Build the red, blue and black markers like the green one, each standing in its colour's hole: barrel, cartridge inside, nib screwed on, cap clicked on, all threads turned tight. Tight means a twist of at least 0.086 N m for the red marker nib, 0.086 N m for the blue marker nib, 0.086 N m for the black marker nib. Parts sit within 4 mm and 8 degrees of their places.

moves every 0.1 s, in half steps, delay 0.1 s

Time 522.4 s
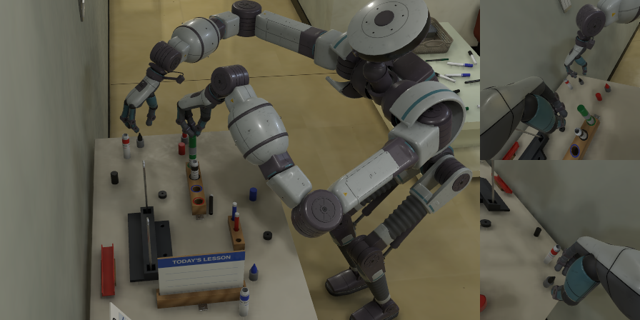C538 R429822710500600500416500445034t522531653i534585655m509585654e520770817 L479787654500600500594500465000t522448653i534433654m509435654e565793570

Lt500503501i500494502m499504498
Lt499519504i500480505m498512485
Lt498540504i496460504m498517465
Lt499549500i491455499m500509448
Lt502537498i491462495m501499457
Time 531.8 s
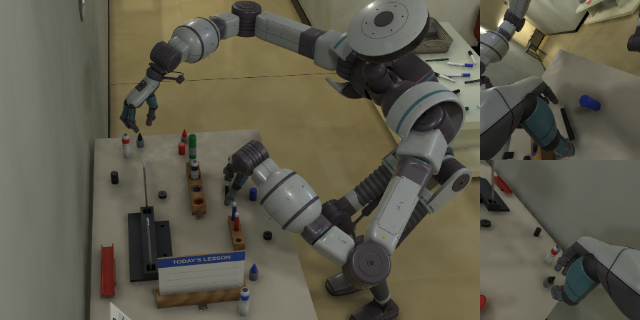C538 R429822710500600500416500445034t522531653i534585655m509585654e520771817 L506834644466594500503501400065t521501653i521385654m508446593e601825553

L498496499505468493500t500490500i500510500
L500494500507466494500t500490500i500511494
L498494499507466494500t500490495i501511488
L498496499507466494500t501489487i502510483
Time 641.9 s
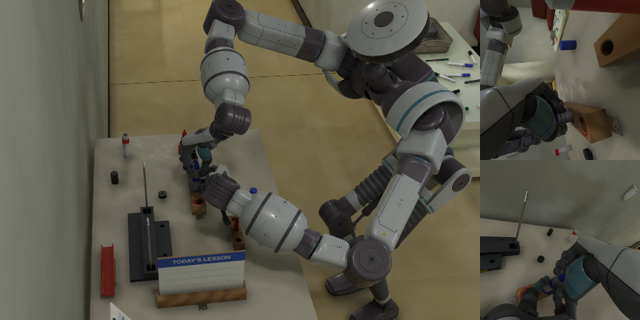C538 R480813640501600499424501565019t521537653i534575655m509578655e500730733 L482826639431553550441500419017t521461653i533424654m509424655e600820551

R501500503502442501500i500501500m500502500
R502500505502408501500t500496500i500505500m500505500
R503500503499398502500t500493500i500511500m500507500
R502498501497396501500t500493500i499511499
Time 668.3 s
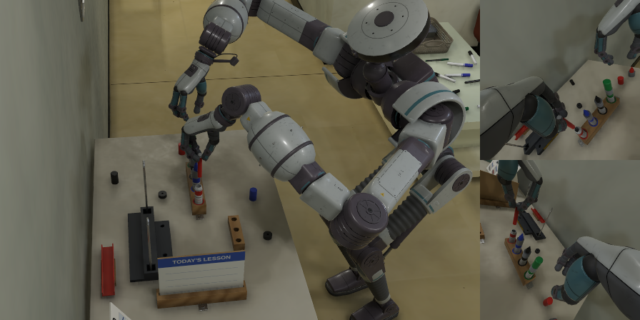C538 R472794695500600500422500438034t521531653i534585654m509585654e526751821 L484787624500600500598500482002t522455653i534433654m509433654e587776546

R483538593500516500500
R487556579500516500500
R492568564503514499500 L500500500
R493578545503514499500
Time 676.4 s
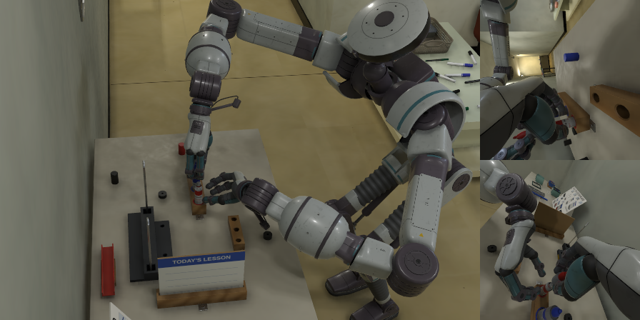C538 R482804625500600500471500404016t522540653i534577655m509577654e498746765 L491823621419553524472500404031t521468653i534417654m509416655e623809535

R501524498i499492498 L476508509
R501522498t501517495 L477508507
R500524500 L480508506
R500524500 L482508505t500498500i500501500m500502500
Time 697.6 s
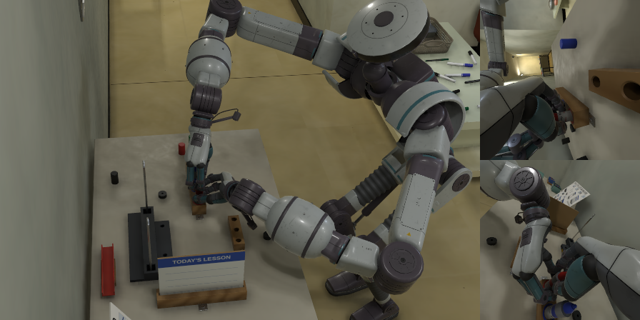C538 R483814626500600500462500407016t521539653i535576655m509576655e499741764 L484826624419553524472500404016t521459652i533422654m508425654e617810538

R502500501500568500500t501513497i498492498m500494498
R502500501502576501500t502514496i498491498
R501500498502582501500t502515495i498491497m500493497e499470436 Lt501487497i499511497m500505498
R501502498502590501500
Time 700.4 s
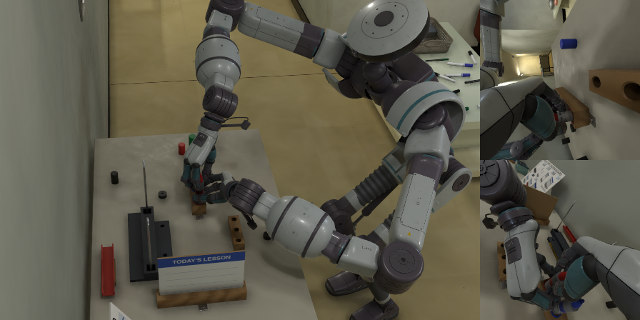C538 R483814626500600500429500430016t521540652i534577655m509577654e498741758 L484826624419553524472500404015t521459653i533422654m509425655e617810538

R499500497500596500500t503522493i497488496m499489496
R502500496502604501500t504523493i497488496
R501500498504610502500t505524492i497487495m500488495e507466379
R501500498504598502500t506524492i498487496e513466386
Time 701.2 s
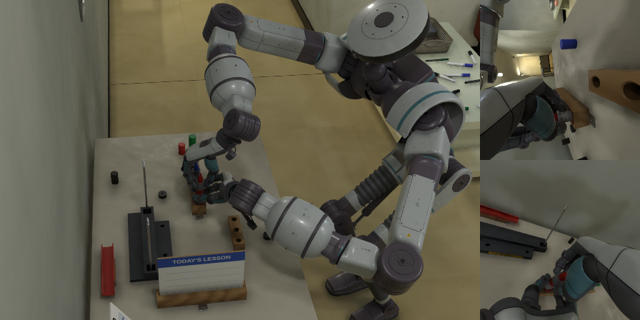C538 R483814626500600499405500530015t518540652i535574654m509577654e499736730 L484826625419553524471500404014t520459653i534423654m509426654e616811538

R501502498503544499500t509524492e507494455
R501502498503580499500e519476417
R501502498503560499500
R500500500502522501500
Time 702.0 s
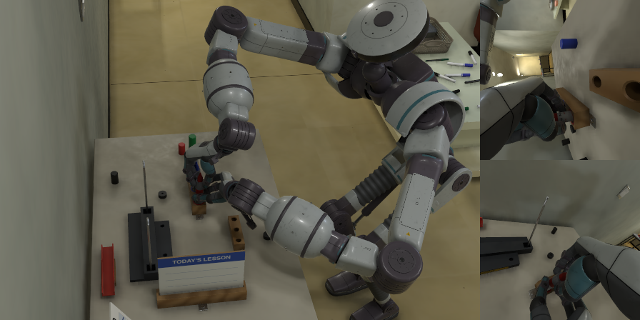C538 R483814625500600500423500563015t518540652i535574654m509577654e501733719 L484826625419553524471500404014t519459653i534423654m509426654e616811538

R500498500t499500500i500501500m500501500 Lt500501500i501500500m499500500
R499498502t500499500 L502498496i501500500m500500499
Ri500501500m500501500 Lt500501500i500500499m500500499
Rt501500500i500501500m500501500 Li499500499m500500499
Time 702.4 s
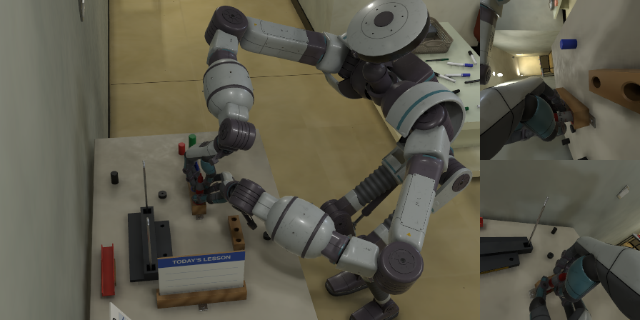C538 R483814625500600500423500564019t517537653i535576655m510578654e501733719 L484826624419553524472500404019t519461653i535421654m508424655e617810538

Rt501499500i500503500m500503500 L501500498t500503500i500498500m500498500
R500498500t501494500i500509500m500507500 L503500497t501507499i500493500m500492499
R500492500t503491500i499511500m500508500 L508496497t502507500i499491500m500490499
R500476500i499508500 L522490494i499493500m501491499
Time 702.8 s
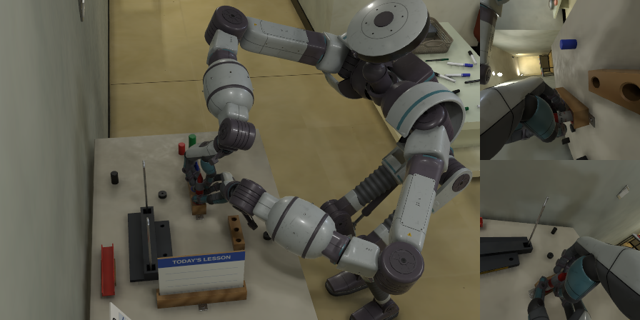C538 R483813625500600500423500564028t518534653i535582655m510583654e501732719 L485826624419553524472500404028t519465653i535416654m508419654e618810538

R500460500t502497500i499503500 L536484492t501501501i499499501m501498501
R502444501 L536480498501498498500i500503501m500502501
R499436502e512464507 L526480505502492495500
R484440506500492500500e510464522 L519484511507484488500i500503500
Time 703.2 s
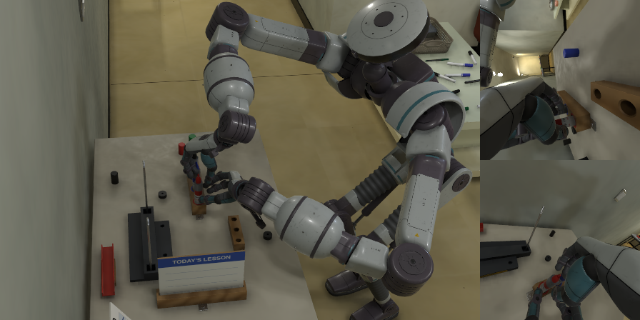C538 R484804625500600500423500564038t521529653i534587655m510587654e503727721 L491823623419554523473501404034t521468653i534414655m509415655e623808535

R469454515500484500500t501502500i500498500m499498500 L517490512510476482500
R463476521500476500500t501503500i500499500m499499500 L516496514511474481500e508466486
R459496524500472500500t501510498i499496499m499496499 L519496512511472479500e507466488
R454508526500468500500t501500500i500499500m501500500 L521496511511472479500e507472490
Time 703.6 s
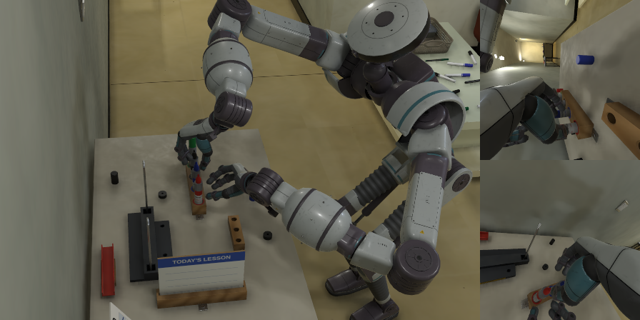C538 R477796629500600500415500552034t521531653i534586655m509586654e503724729 L495821625423563512492510401032t521468654i534416655m509416655e625801532

R449514526500466500500t500506499i500496499m500497499 L524498515510472478500
R443522530500464500500t500497501i500501500m500500501 L524498515510472478500
R437524534497464501500t500501500i500499500m500499500 L525498513511472479500
R433528538497464501500t500497501i500501501m500501501 L525500513511472479500
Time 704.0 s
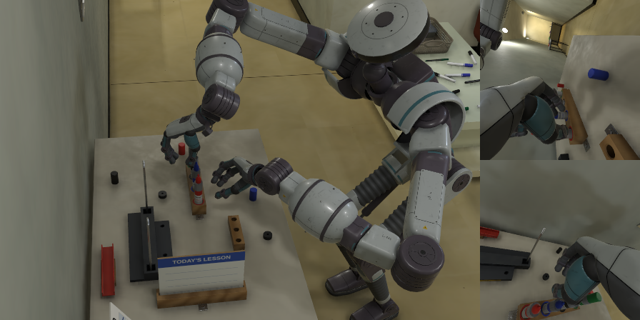C538 R464800636501600501403500526029t522534653i533584654m509584654e501728743 L502821628434575501518517403032t521468654i534416655m509416655e626797531

R431530538497464501500e494528569 L527500514511472479500
R431530538497464501500e496528568 L525498513511472479500
R432528536499464502500t500499500e498530565 L525498513511472479500
R431530538499464502500e498536560 L524498515509472480500
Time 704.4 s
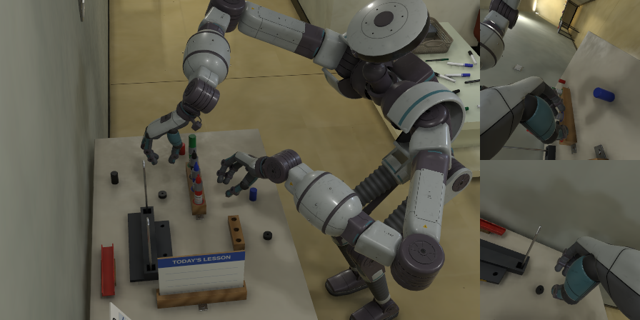C538 R451805643500600501400500502031t522532653i533584655m509584655e500734757 L507821630446584495539520410032t521468654i534416655m509416655e625797531

R429532537497464501500e499536556 L523498512509472480500
R431530538498464499500 L523500512511472479500
R431530538498466499500 L523500512511472479500
R429528537497466501500 L523500512510472478500
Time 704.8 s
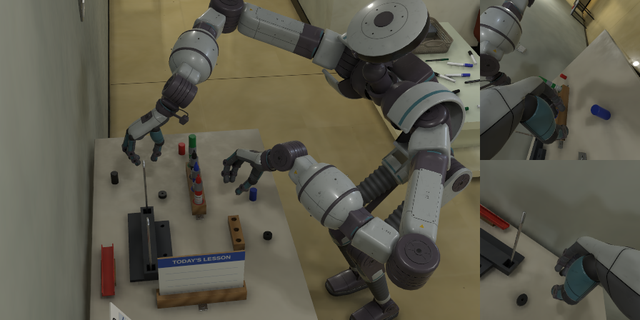C538 R436811651501600501403501475032t522532653i533584655m509584655e499742767 L513821632461592492560519422032t521468654i534416655m509416655e621798532

R431530538497464501500 L523500512510472478500
R435530535497464501500 L523500512510472478500
R439528530497468501500 L523500512511472481500e483492504
R451526522499478502500 L524500510511472481500e482492505
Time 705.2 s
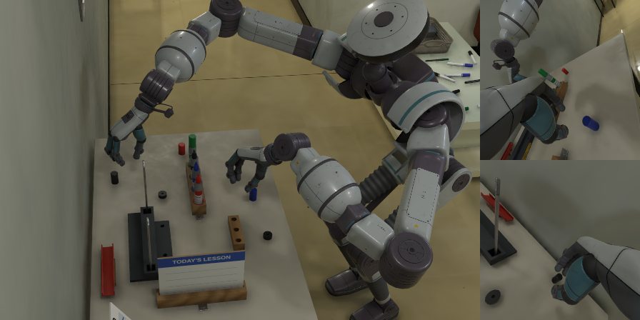C538 R421817658500600501413500450032t522532653i533584655m509584655e499749773 L519821635478597493577513438032t521468654i534416655m509416655e617797534

R465524511500490500500 L523500508510472478500
R481514503 L518502508510474478500
L515504506509474480500
L516508507506480485500
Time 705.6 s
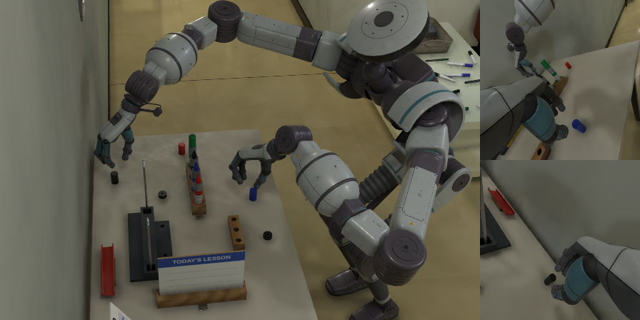C538 R415822661501600501417501444032t522532653i533584655m509584655e498752772 L524822637494600498590504456032t521468654i534416655m509416655e613797535

L518510508504490491500
L511508505502496496500
hold
hold
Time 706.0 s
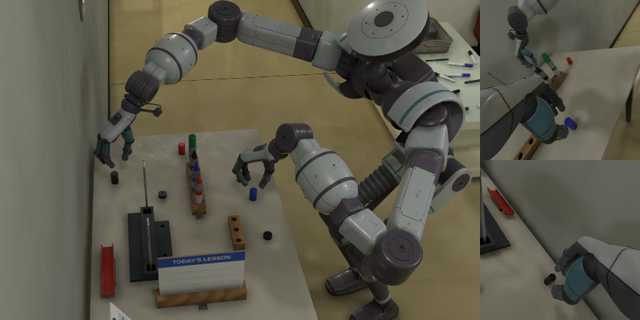C538 R415821661500600501417500444032t522532653i533584655m509584655e499752772 L527824638500600500593500464032t521468654i534416655m509416655e612798536

hold
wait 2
R501498498
hold
hold
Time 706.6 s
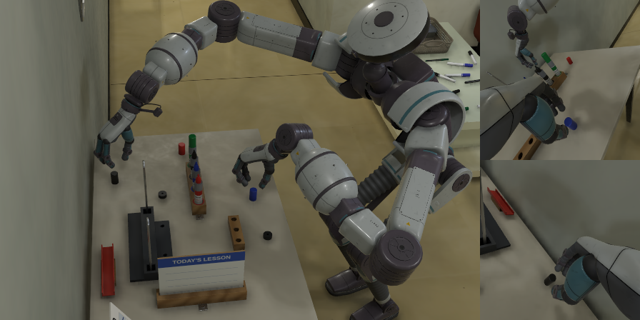C538 R415821661500600501417500444032t522532653i533584655m509584655e499752772 L527824638500600500593500464032t521468654i534416655m509416655e612798536

hold
R496510494
R491524490
R489536486
R487540485e494514480
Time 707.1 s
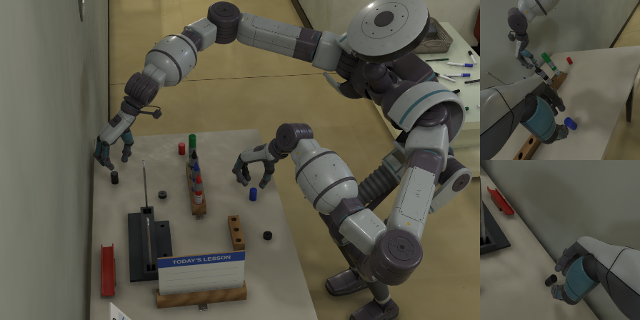C538 R414824659500600501417501444032t522532653i533584655m509584655e498754769 L527823638500600500593500464032t521468654i534416655m509416655e612798536

R494538489e496510485
R498528495t500501500i500498500m500498500
R498516499t500505500i500494500m500494500 L502500501
hold
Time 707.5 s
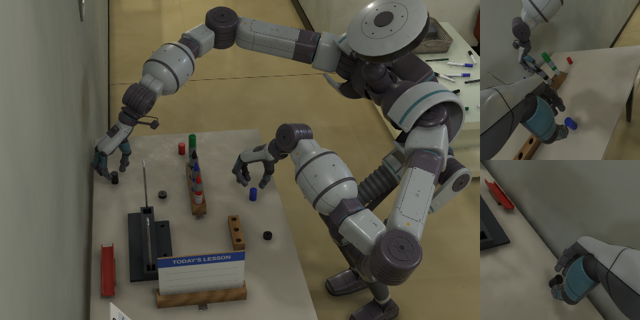C538 R413832657500600501417501444030t522532653i533583655m509583655e497756767 L527824638500600500593500463032t521468654i534416655m509416655e612798536

R500502500i500494500m500494500
Rt500504500i500494500m500494500
Ri500494500m500494500
Rt500504500i500494500m500494500
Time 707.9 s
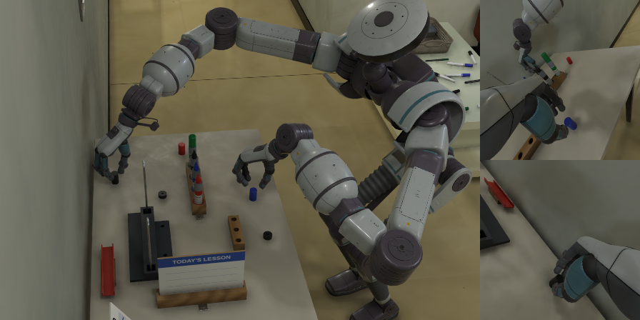C538 R413832657500600501417500444017t522537653i534574655m509575655e497756767 L527824638500600500593500463032t521468654i534416655m509416655e612798536

Rt500501499i500499499m500498499
Rt501514496i499494497m500494496
R500502500t502527491i498489495m499489494
Rt504535486i497484494m499484492
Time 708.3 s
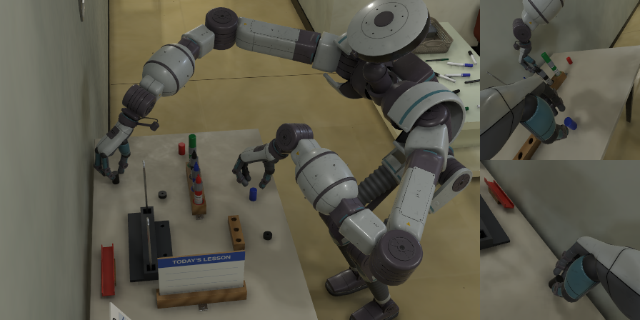C538 R413832657500600501417500444014t522538653i534572654m509574654e497756767 L527824638500600500593500464032t521468654i534416655m509416655e612798536

R502498501t503533487 L500504500
R513486501i497484494m499483492 L498520504
R528470501500498500500 L499538506
R553456499500494500500 L499544506
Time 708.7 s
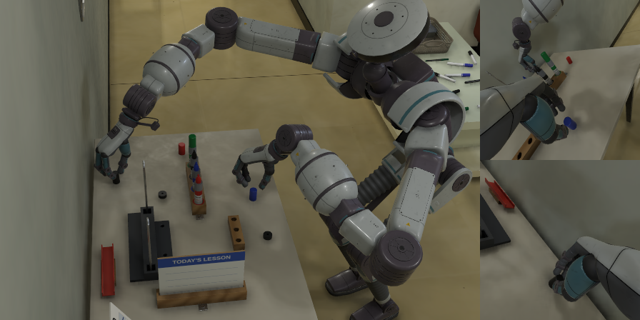C538 R415829657500600501417500444012t522541652i534572654m509574654e497755769 L527828639500600500593500464032t521468654i534416655m509416655e613800536

R575446498500490500500 L500540504t501498500i500502500m500502500
R589444497500488500500e519466546 L501526503t501494500i500505500m500505500
R591446496500488500500e519466541 L500512500i500505500m500505500e505500498
R593448497501488498500e517472536 Lt500495500i500506500m500505500
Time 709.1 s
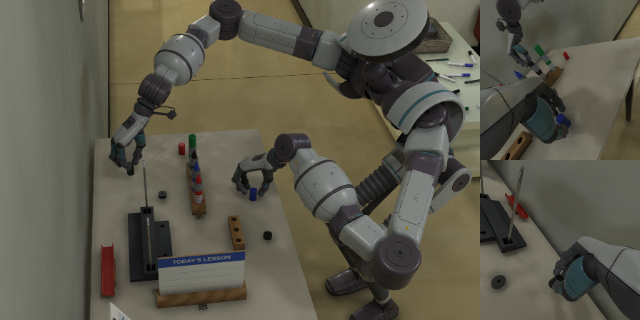C538 R431819657499600500421499438012t522541652i534572654m509574654e501748778 L527834640500600500593500463025t521465654i534419655m509419655e614804537

R592446494501488498500e518472534 Lt500495500i500506500m500505500
R591448496501488498500e518472530 Lt500495500i500506500m500505500
R592448494501488498500 Lt500500499i500501500m500505500
R592446494500490496500 Lt500497499i500502499m500501499
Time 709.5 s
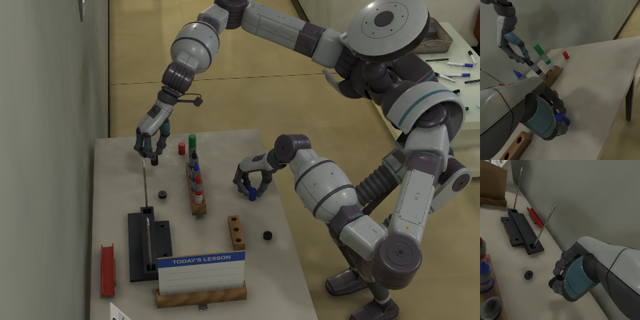C538 R450808656499600500427499432012t522541652i534572654m509574654e505742785 L526834639500600500593500464017t521461654i534424655m509424655e614803537

R592446494500488496500 Lt501484495i499508497m500506497
R591446496501488498500e516470518 Lt503472491i498513496m500510495
R587452496501490498500
R567468497501492498500 Lt503476492i497513496m499511495
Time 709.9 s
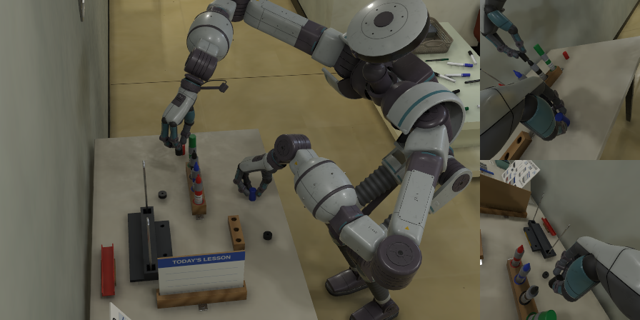C538 R470796655499600500433499426011t522541652i534572654m509574654e508737789 L526834639500600500593500463014t521459653i534425655m509425654e614803537

R545488498501494498500
R520498498
R505500498501498498500
R500500500
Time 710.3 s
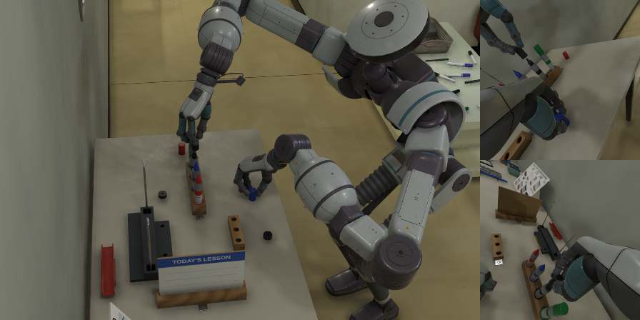C538 R478793654499600500435500424011t522541652i534572654m509574654e509736790 L526834639500600500593500463013t521459653i534425655m508425654e614803537

hold
R500502500
R496512500
R491522500
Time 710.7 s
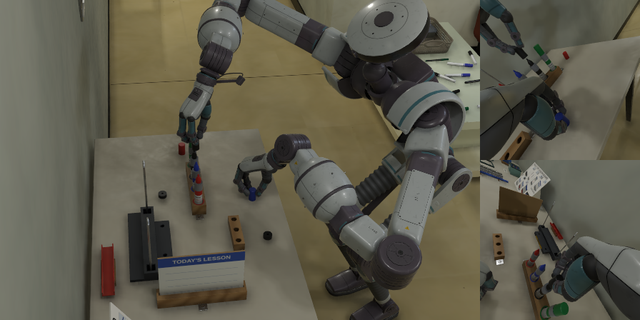C538 R478793654500600500436500423011t522541652i534572654m509574654e509737790 L527834639500600500593500463013t521459653i534425655m508425654e614803537

R491526500
R498526499e498504499
R500524500
R502520501
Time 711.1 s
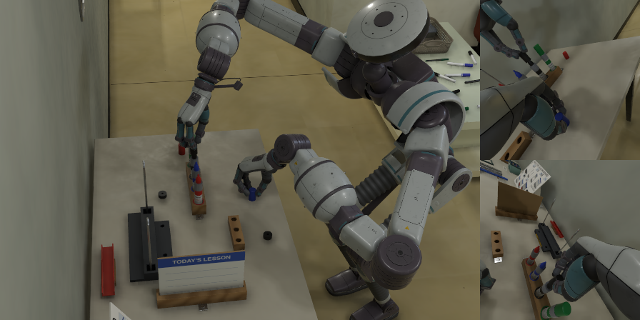C538 R477799654500600500436500423011t522541652i534572654m509574654e508739790 L526834639500600500593500463013t521459653i534425655m508425654e614803537

R502520501
R500522500
R498520499
R500526500
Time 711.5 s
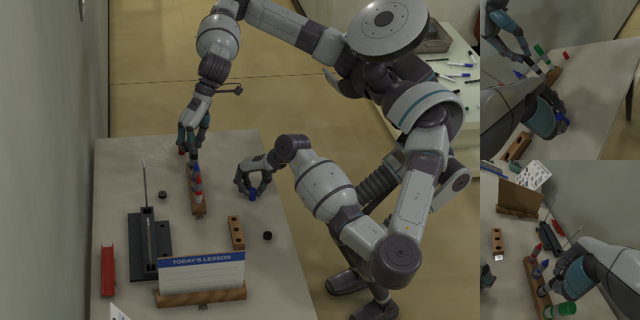C538 R477802654499600500436500423011t522541652i534572654m509574654e508740790 L527834640500600500593500463013t521459653i534425655m508425654e614803537

R500534500
R500540500
R497540501
R497540501
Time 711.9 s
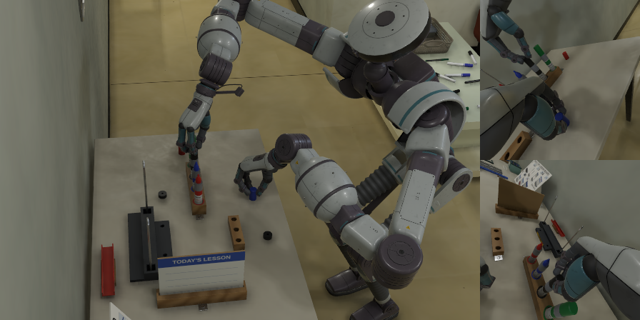C538 R478803654499600499436499423012t522540652i534571654m509574654e507741790 L527834640500600500593500463013t521459653i534425655m508425654e614803537

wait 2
R497526501
R497514501
R497502501e502494501 L496502498
R499492502e504488502
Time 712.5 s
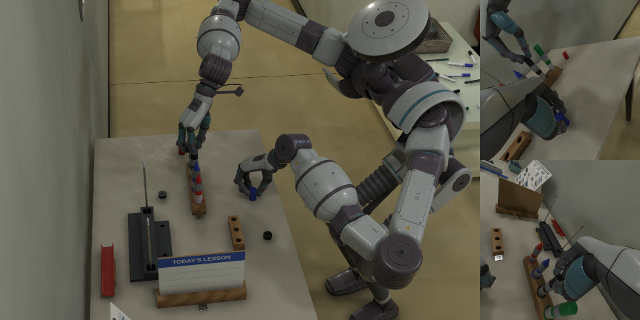C538 R477802654499600500436500423011t522541652i534571654m509574654e508740790 L527834639500600500593500464013t521459653i534425655m508425654e614803537

R500490500
hold
hold
hold
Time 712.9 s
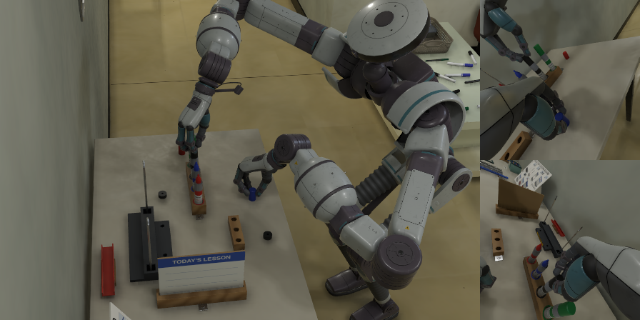C538 R477801654500600500436500423012t522541652i534571654m509574654e508739790 L527834639500600500593500463013t521459653i534425655m508425654e614803537

R500504500t501517495i498492497m499491496
R500508500t500499500i500499500m500499500
R500508500i500501500m500501500
R500506500 L500498500
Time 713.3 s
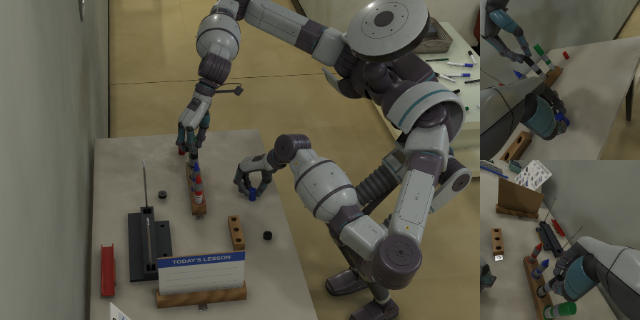C538 R477802654500600500436500423015t522538653i535572654m509574655e508740790 L527834639500600500593500464013t521459653i534425655m508425654e614803537

Rt500501500i500501500m500501500 L494484499
Rt500500499i500501500m500502500 L485468500
Rt500496500i500505500m500506500 L462450501500498500500
Rt500491500i500512500m500511500 L441440500500496500500
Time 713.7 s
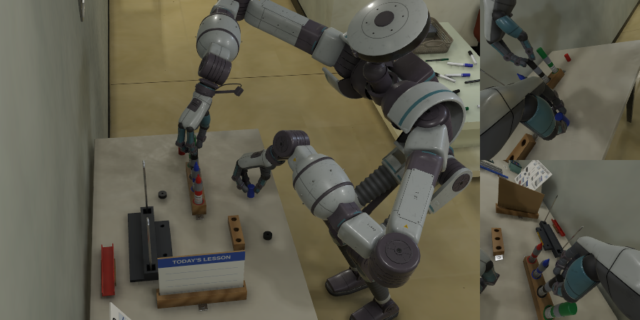C538 R478802654500600500436500423018t522537652i535575654m509577654e508740790 L523827639500600500593500464013t521459653i534425655m508425654e610800538

R499500502t499489501i499514500m500512500 L428436499500496500500
R500492500t499494500i499508500m500506500 L425436498500494500500e438462521
R500476500t499499500m500501500 L424436499500494500500
R498460504 L424436499500496500500t504475491i498515495
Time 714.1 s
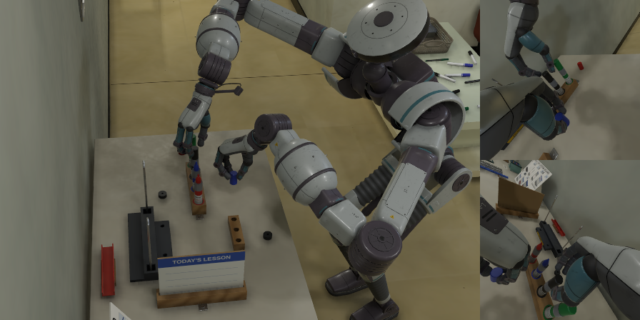C538 R477799654500600500436500423037t521529653i534587654m509587654e508739790 L504812639501600500595499468013t521459653i534425655m508425654e596793542

R492450527 L424436499499496502500t504473490i498516494m500512495
R487452555500502500500t500502500i500499500m500499500e527488547 L426438500499494502500t504471489i497516494m500513494
R480470581500506500500i499500500e534508567 L427440503499494502500t504469487i496518493m499514493
R477490597500506500500t501509499i499496500m500496499e535542581 L431442503499496502500t505467486m499515493
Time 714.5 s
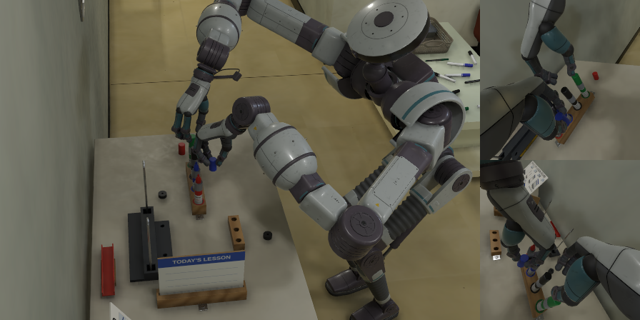C538 R475791665499600500434500425035t521530653i534586654m509586654e513738799 L490800639500600500596500471013t521458653i534425655m509425654e584785549

R472508604500506500500t500501500i500498500m500498500e538552582 L445464500499496502500
R471516601500508500500t500506499i500497499m500497499 L461484498
R476530594501508498500t500497501i501500500m500501501 L481498498
R478544586501506498500
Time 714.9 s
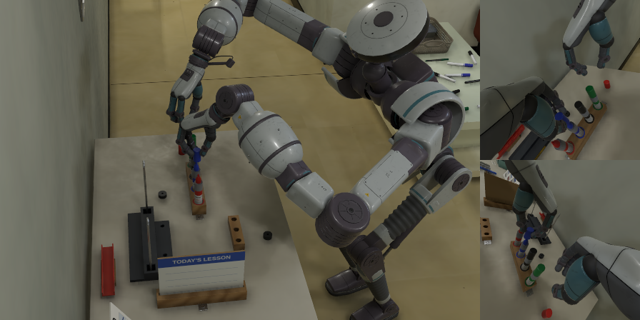C538 R468796689500600500430500429029t522534653i533583654m509584654e522749816 L481795639500600500596500473012t521458653i534425655m508425654e578782553

R481562573500504500500 L503500499
R484576556e530532537
R488586536e518528523
R494586519e510524513
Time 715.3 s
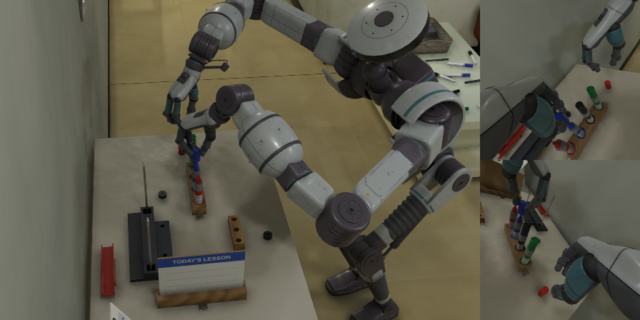C538 R466810700500600500429500430032t522532653i534584654m509584655e529757825 L481795639500600500596500473012t521458653i534425655m508425654e579782553

R499572508
R501550503
R500524500
hold
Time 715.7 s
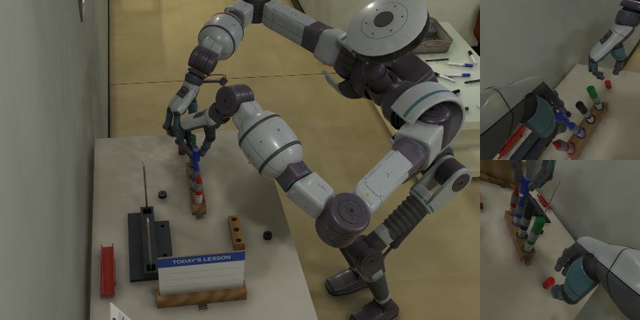C538 R465822701500600500429500430032t522532653i534584654m509584655e529760826 L481795639500600500596500473012t521458653i534425655m508425654e578782553

R500500500 L500500500
hold
R500502500 L500502500
R499512497 L500512500
R497524492 L502522501
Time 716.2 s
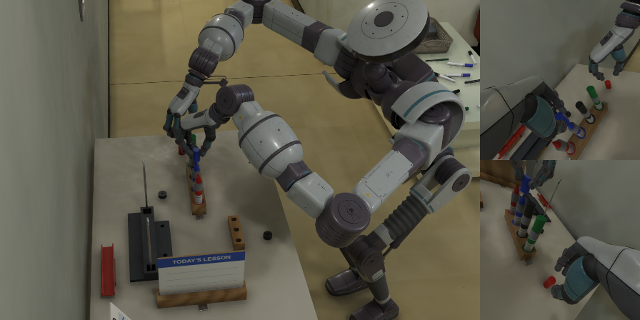C538 R465823701500600500429500430032t522532653i534584654m509584655e529760825 L481796639500600500596500473012t521458653i534425655m508425654e579783553

R496536489 L502526501
R497540488 L500526500
R499536493 L500524500e506506496
R500526496t500502500i500499500m500498500 L500520500
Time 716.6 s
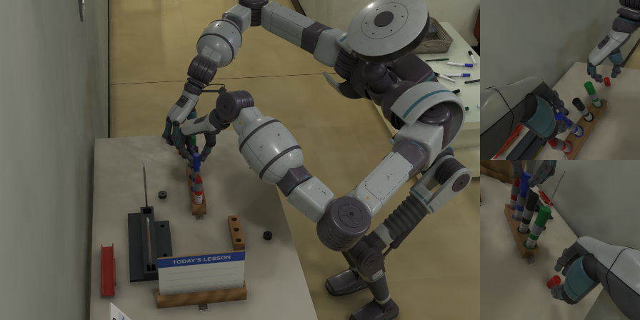C538 R465831698500600500429500430032t522532653i534584654m509584655e527762823 L481802639500600500596500473012t521458653i534425655m508425654e580785552

R500516500t500505500i500496500m500494500 L500518500t505468487i496519492
R500508500t500505500 L500520500
Rt500505500i500496500m500494500 L500520500
Rt500504500i500496500m500494500 L500520500
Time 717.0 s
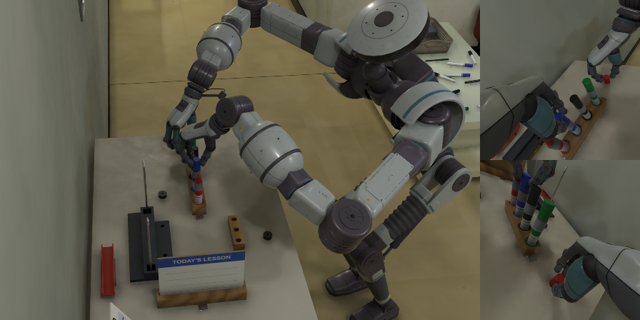C538 R465833698500600500429500430021t522537653i534580654m509578655e526763823 L482804639499600500596501473013t521458653i533425654m508425654e581787552

R500500500t499504500i500496500m500494500 L500526500
Rt499500500i500496500m500499499 L500532500
Ri500496500 L500534500t504467486i498517494
Ri500496500
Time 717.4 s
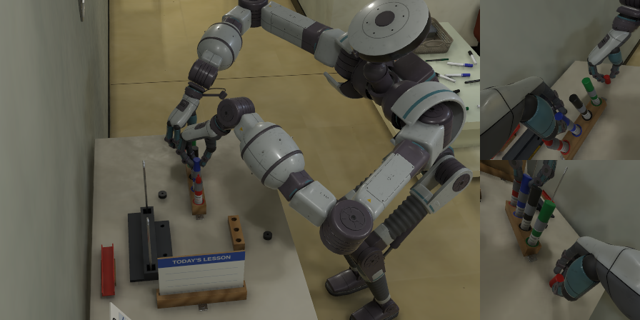C538 R465833699500600500429500430018t521537654i534576655m509576655e526763823 L482805639498600500596502473012t521458653i534425654m508425654e581788552

Rt500503499i499500500m500499500
Rt502516496i499495498m499493498
Rt503528491i498490496m499487495
Rt504535486i497484494m499483492
